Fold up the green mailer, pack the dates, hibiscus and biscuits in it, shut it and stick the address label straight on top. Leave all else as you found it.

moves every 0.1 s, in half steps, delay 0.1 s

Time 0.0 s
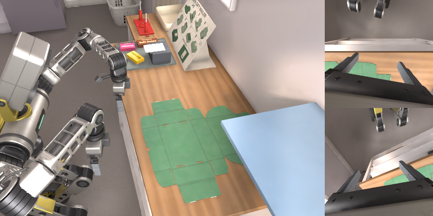C545 R449713400500600500494500600110e413671339 L457728489500600500494500600110e414685546

hold
R500494500 L500494500
R500482500e500482500 L500480500e500482500
R500464500e500464500 L500464500e500464500
R500452500e500454500 L500452500e500454500
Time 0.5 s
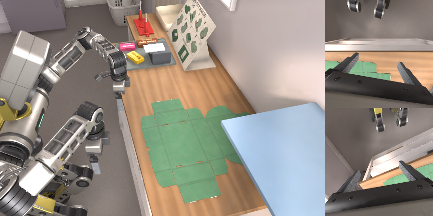C545 R450711400500600500494500600110e413670339 L457725489500600500494500600110e414683546

R500450500e500454502 L500450500e500454498
R500454500e500456502 L500454500e500456498
R500460500e500460500 L500462500e500460500
R500474500e500466498 L500476500e500466502
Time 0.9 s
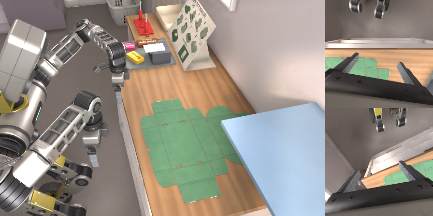C545 R449699400500600500494500600110e413658339 L457714489500600500494500600110e414671546

hold
hold
L500500500
hold
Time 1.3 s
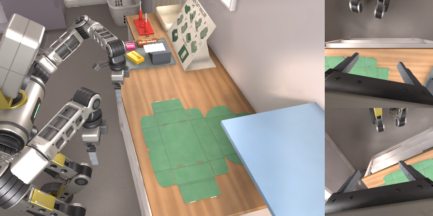C545 R450698400500600500495500600110e413656339 L457713489500600500494500600110e414669546

hold
B500500501
B500500507
B500500517
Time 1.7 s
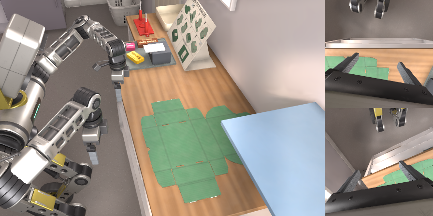C545 R450698400500600500494500600110e414656339 L456713490500600500494500600110e413669547

B500500528
R500500502 L500500502 B500500538
B500500547
L500500502 B500500555
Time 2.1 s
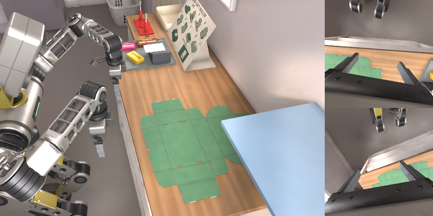C545 R453698409500600500485500599110e420656343 L452713498500600500485500599110e406669551

B500500562
B500500568
R501500503 B500500573
B500500577
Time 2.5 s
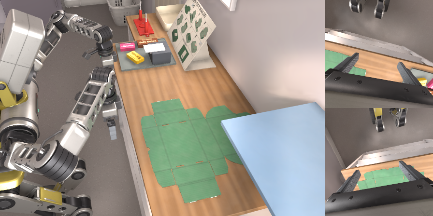C545 R458698431500600500464500593110e442656361 L437713518500600500464500593110e378669559

L499500502 B500500579
B500500581
B500500581
B500500579
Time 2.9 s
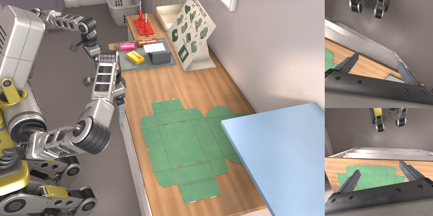C545 R457698452500600500445500584110e455656378 L418713533500600500445500583110e356669561

B500500576
B500500572
B500500567
B500500561
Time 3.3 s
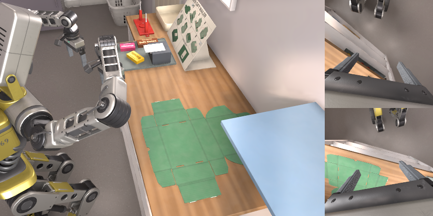C545 R452698474500600500428500569110e466656402 L396713544500600500428500569110e329669558

B500500553
R501500497 L502500499 B500500544
B500500535
B500500526
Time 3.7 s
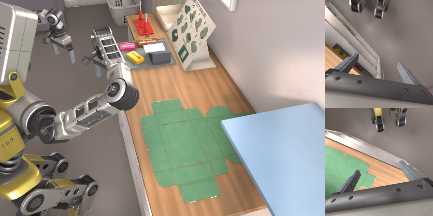C545 R446698488500600500418500557110e471656420 L380713549500600500418500557110e310669551

B500500516
R502500499 L502500499 B501500506
B510500501
B525500499
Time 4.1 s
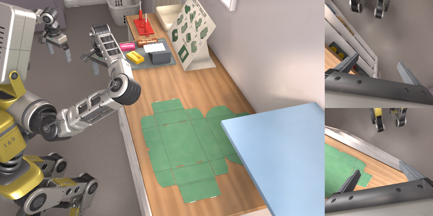C545 R445698492500600500416500554110e473656427 L377713550500600500416500554110e305669550

B541500499
B551500499
B555500499
B552500499
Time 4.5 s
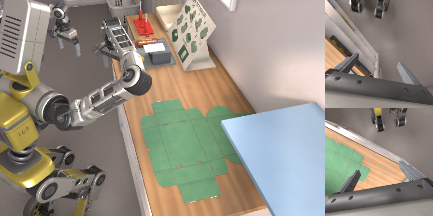C545 R456698509500600500416500554110e484656443 L388713568500600500416500554110e316669567

B543500499
B528500500
B511500499
B501500495
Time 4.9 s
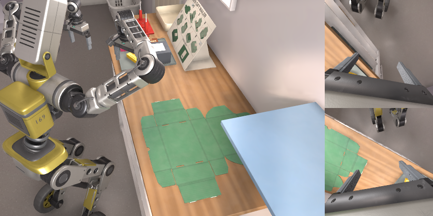C545 R464698520500600500416500555110e491656455 L396713579500600500416500555110e324669578

B498500487
B499500478
L503500501 B500500469
B500500460
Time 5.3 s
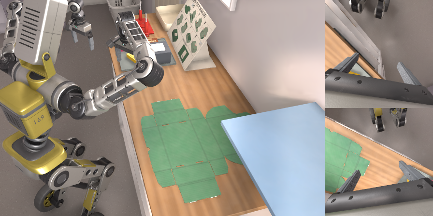C545 R466698514500600500420500560110e489656447 L402713577500600500420500559110e330669581

R501500497 B500500451
L502500499 B500500444
B501500437
B501500431
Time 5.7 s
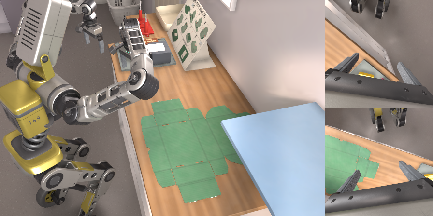C545 R471698501500600500429500570110e486656434 L417713572500600500429500570110e344669585

B500500427
B500500423
B500500420
B500500418
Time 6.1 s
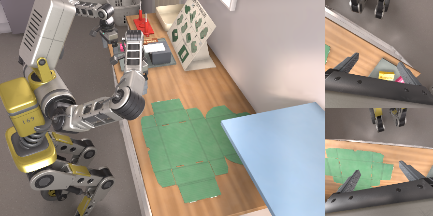C545 R476698476500600500449500586110e472656405 L442713558500600500449500586110e377669589

B500500418
B500500418
B500500420
B500500423
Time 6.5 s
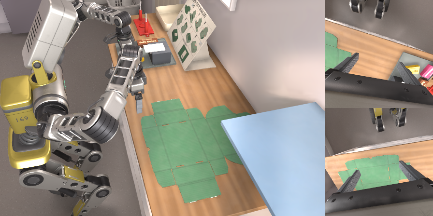C545 R475698451500600500471500596110e454656383 L461713540500600500471500596110e406669585

B500500427
B500500431
B500500436
B500500443
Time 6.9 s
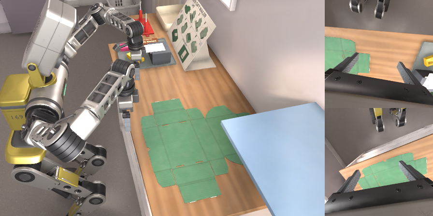C545 R469698431500600500492500600110e434656369 L474713520500600500492500600110e430669576

B500500451
B500500459
B500500467
B500500476
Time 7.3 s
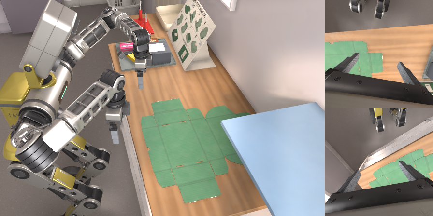C545 R464698420500600500504500600110e423656363 L479713508500600500503500600110e441669570

L500500502 B500500486
R502500502
L500500502
hold
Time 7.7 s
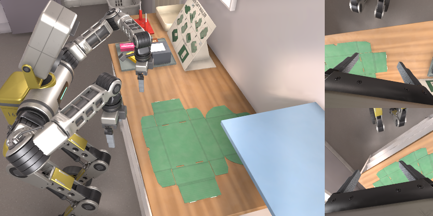C545 R462698417500600500507500600110e418656361 L481713505500600500507500600110e446669567

hold
hold
E510505
E535515
E563527
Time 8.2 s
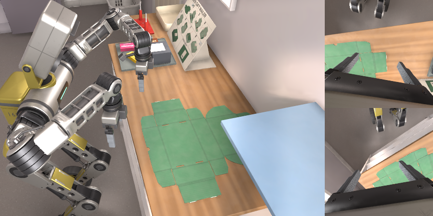C545 R462698417500600500507500600110e418656361 L481713505500600500507500600110e446669567

E580534
E575532
E550522
hold
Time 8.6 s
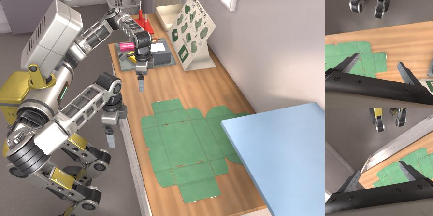C545 R462698417500600500507500600110e418656361 L481713505500600500507500600110e446669567

hold
hold
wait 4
L503500499
L509502499500502496500
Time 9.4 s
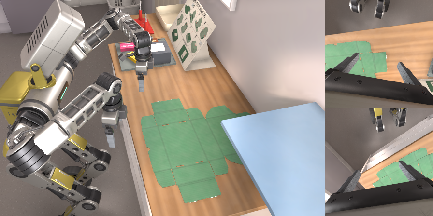C545 R462698417500600500507500600110e418656361 L481713505500600500507500600110e446669567

L519504497498506490500
L526506496497510488500
L535508495498514484500
L544508493498516480500
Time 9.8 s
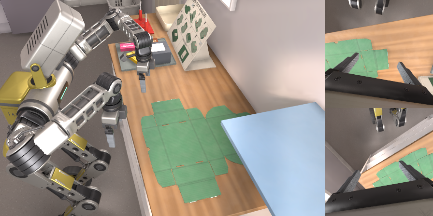C545 R462698417500600500507500600110e418656361 L485714504507600498512501599110e446670567

L551506491498520475500
L559504490498524469500
L566502489500528465500
L573498487503532462500
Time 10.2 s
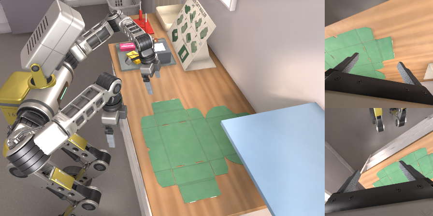C545 R462698417500600500507500600110e418656361 L495715503523597495526499597110e447672568

L577492487505536457500
L580486486509540452500
L579480483513542449500
L578474479519546445500
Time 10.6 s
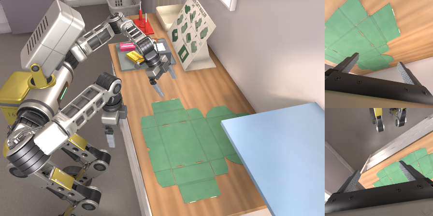C545 R462698417500600500507500600110e418656361 L514713499554584488550480584110e448676568

L576466475525550441500
L568458472530552439500
L559454468536554435500
L547450461542554431500e504526506
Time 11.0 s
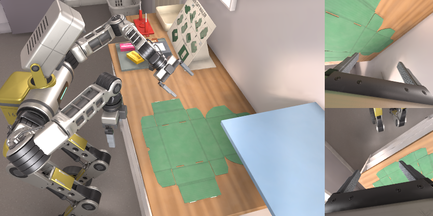C545 R462698417500600500507500600110e418656361 L529705494578558477560441555110e449679568

L534450456547556429500e504528506
L518452451553556427500e502524505
L503456447558554425500e502524505
L488464441560552421500
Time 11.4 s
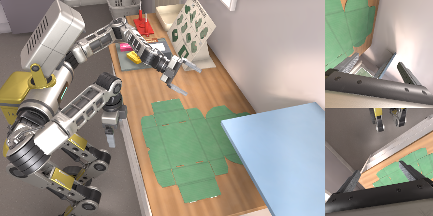C545 R462698417500600500507500600110e418656361 L535696485587529460536407511110e450683569

L476470440560552421500
L464478441556550424500
L458484445550546428500
L458492450544544436500
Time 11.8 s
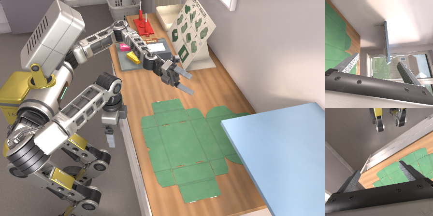C545 R462698417500600500507500600110e418656361 L530689472576504435476409466110e450687569

L459502459542542446500
L460516466544540453500
L464534476546538459500e504502495
L471552488550534465500e504504495
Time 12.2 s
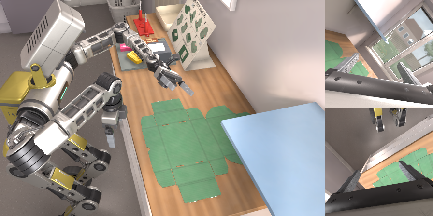C545 R462698417500600500507500600110e418656361 L521690463552502415430443456110e451688569

L480570502556530470500e504504495
L489578517559526473500e501500498
L500582530560520476500e504502495
L508582543559516479500e504502495
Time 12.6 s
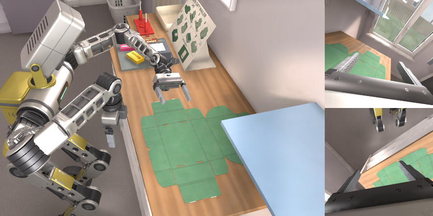C545 R462698417500600500507500600110e418656361 L517706464534532411410484460110e452689568

L516580555559512484500e501498498
L522576566558506486500e501498498
L526568572557504487500e502496496
L528560577555500488500e501500498
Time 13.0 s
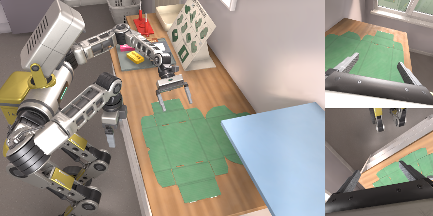C545 R462698417500600500507500600110e418656361 L521723477534562430407512466110e452689567

L529548580550496489500e503504497
L529538580547494492500e501498498
L528530577544494495500e502498496
L525522574539492495500e504502495
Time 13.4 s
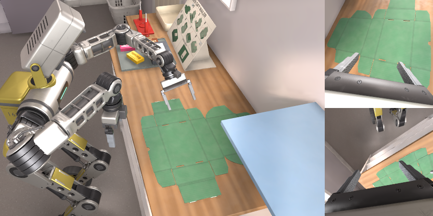C545 R462698417500600500507500600110e418656361 L527733494540581457409530472110e452689567

L521516568535492495500e504500495
L520512561530492495500e501498498
L516508550526492496500e501500498
L511504541520494498500e501498498
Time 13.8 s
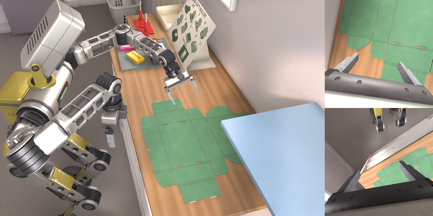C545 R462698417500600500507500600110e418656361 L531736506545587478411539475110e453689566

L508500532514494497500e500500500
L506498522510496498500
L503502512
hold
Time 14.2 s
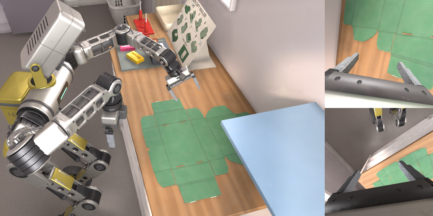C545 R462698417500600500507500600110e418656361 L533736514547588491413544476110e453689566

hold
hold
R525512498510518502500 L498538499
R552524496519538501493 L500570500500500500460
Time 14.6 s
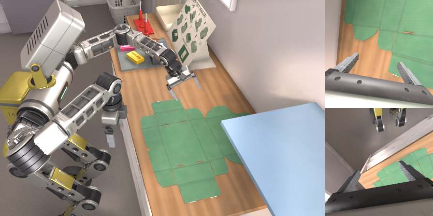C545 R464699417500600503512497599110e419657361 L533739514547588491413544476110e453690566

R564532492523546503500 L500558500502500501460
R562530492523544501490 L500520500500500500460
R560530491523544501500e508522491 L498500499500500500460
R561530493523544501492e508520492 L500500500500500500460
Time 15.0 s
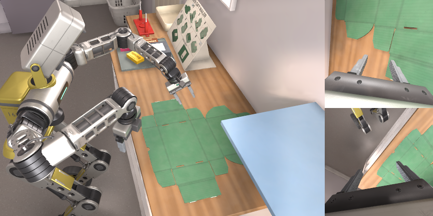C545 R476705416501598518540483590096e421661359 L533746514547588491413544476048e453693566

R562528496523546501500e509520493 L500500500500500500467
R561528493523546501493e509522493 L500500500
R561530493523544501500e509524493
R561530493523544501493e511526494
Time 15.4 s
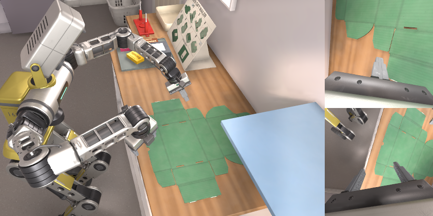C545 R489711414508594533568470567081e424665358 L533746514547588491413544476000e453693566

R561528493523544501500e510522496
R561528493523544501492e510520498
R561530493523544501500
R561530493523546501493
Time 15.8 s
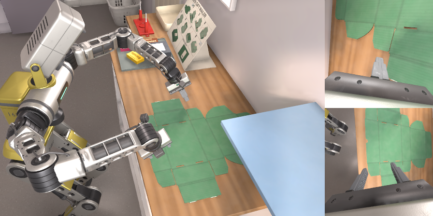C545 R504718413521586546587462532066e427672358 L533746514547588491413544476000e453694566

R561528493523546501500
R561528493523544501493
R561530493523544501500
R561530493523544501492
